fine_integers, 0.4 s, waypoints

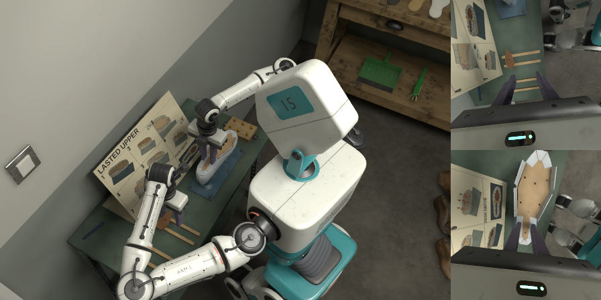R 415 34 143, 0 0 -100, -97 -25 0, 27. L 320 293 166, 0 -1 -100, -97 -25 0, 56. Base. Camera -216 607 1359, 41 -43 -81, -71 -70 1
41491,3410,14315,-24852,19157,11,2668,32047,29308,16639,24853,-19152,91,5558,0,0,0

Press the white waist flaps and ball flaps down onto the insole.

42416,-952,15938,-24850,19168,12,6278,32023,29305,16681,24857,-19153,98,5558,-1,-1,-1
